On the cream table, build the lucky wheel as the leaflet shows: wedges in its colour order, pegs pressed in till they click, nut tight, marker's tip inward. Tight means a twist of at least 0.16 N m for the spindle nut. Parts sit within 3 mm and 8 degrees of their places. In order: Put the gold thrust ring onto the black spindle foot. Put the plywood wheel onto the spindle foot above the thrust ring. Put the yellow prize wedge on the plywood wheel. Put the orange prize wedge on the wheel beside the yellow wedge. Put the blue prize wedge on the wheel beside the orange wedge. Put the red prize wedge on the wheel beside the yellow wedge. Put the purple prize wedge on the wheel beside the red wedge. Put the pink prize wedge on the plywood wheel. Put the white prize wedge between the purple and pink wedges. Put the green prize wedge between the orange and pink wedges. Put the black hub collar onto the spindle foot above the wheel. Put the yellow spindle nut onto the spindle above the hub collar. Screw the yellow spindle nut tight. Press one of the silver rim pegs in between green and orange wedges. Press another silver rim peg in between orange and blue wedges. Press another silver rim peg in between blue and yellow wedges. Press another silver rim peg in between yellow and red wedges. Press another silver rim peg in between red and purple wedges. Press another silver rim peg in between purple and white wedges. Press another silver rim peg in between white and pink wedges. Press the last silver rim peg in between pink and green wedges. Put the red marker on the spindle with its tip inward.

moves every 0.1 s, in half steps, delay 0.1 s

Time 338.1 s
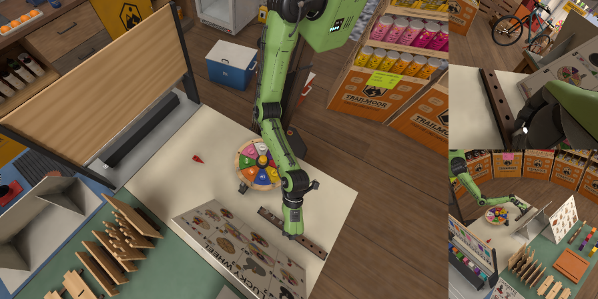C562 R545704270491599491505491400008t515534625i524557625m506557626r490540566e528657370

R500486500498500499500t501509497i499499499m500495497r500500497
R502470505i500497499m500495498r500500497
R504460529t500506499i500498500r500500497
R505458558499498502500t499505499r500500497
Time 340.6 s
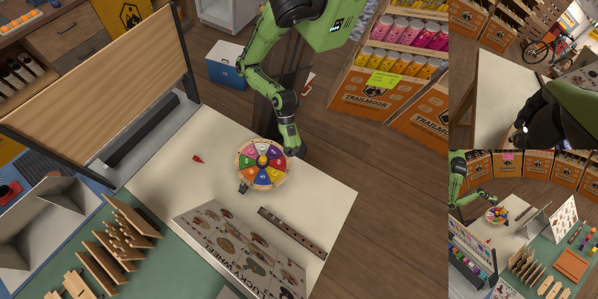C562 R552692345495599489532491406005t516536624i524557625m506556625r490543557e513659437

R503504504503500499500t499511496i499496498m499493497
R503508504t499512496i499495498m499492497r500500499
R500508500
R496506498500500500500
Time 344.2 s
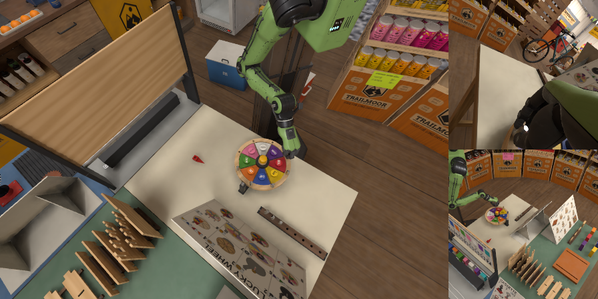C562 R553696343495599490531492405004t516537624i524557625m506555625r490543556e514659437

R505498436500508500500
R497498432500510500500t499500500
R488498437500512500500
R485498453498510499500
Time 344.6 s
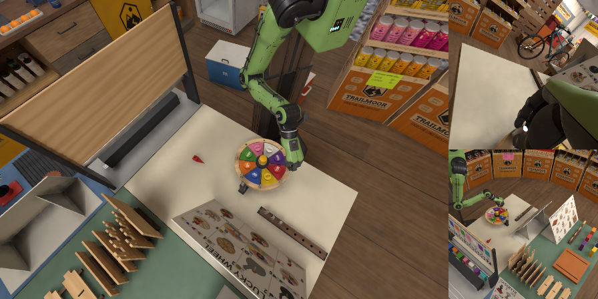C562 R553695330494599491525493404007t516535624i524558625m506557625r490543556e517663424

R486500469498506499500t499502499
R492500485500504500500i499500500m500499500
hold
hold
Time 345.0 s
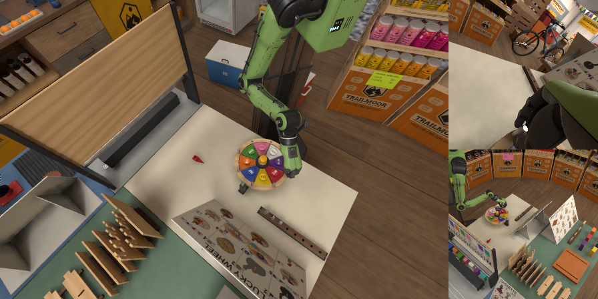C562 R551695324494599491520492402007t515536623i523559625m506557625r490543556e516664417

hold
R500484500t499492500i500509500m499511500r500499503
R500468496498502499500t499487501i500514500m500515500r500499505
R494464471497506501500r500499505
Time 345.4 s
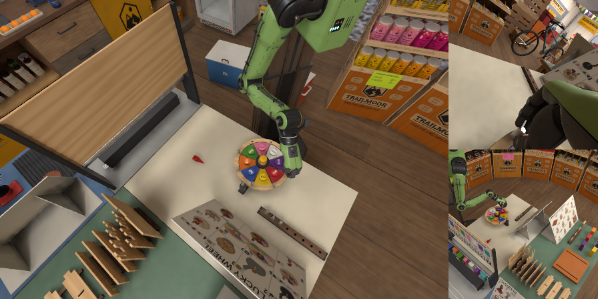C562 R551693324494599490520492402016t515532623i523564625m505563625r490542558e515664416

R488472443499512502500t500495501i501503501m501504500r500499505
R482490418499514502500t501499500m501499500r500499505
R477508405499516502500
R477516400500516500500
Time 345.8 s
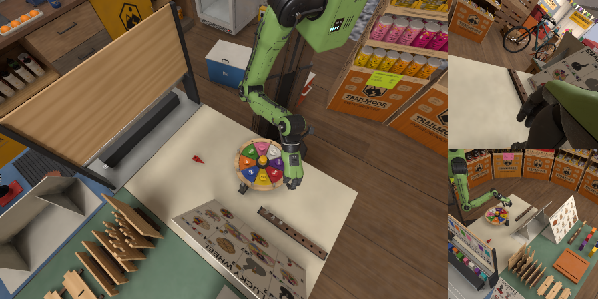C562 R547689310492599490512491401031t515524624i524570626m506570625r490541565e515664404

R477516400498514499500
R476516402497512501500
R475518406499510502500
R478516416500508500500
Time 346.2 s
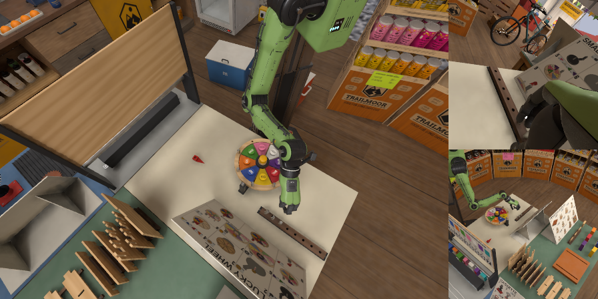C562 R542693289491599491502491400030t515524624i524570626m506570625r490541565e518662387

R482512431498506499500
R488508452498504499500
R490504471
R494502486500502500500
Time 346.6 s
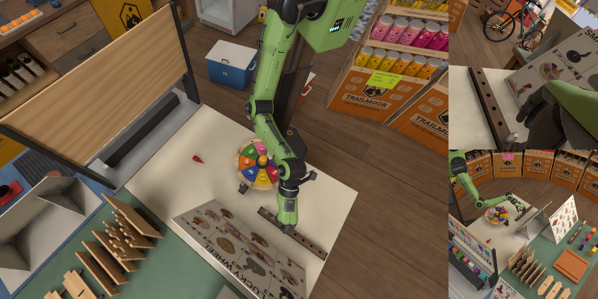C562 R539696276491599491497491400030t515524624i524570626m506570625r490541565e522658375

hold
hold
hold
R500510500500498500500t500504500i500493500m500495500
R500520500
